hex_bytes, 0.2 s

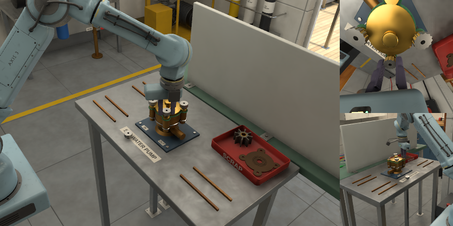R 28 599 807, 0 100 0, 98 0 18, 25. Base. Camera 717, 3 60 80, 100 -4 0

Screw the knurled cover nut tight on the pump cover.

7BF7F0801800800DB8CA5800800800
